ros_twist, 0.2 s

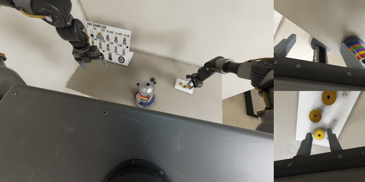R 554 -378 28, 0 0 -100, 96 29 0, 37. L 400 320 317, 0 0 -100, 29 -96 0, 110. Base. Camera 108 12 751, 39 8 -92, 20 -98 0

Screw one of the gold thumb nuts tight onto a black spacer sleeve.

right_twist: {linear: {x: 0.000, y: 0.000, z: 0.000}, angular: {x: 0.00, y: 0.00, z: 0.00}}
right_gripper: {position: 0.000}
left_twist: {linear: {x: 0.000, y: 0.000, z: 0.000}, angular: {x: 0.00, y: 0.00, z: 0.00}}
left_gripper: {position: 0.110}
cmd_vel: {linear: {x: 0.000, y: 0.000}, angular: {z: 0.00}}
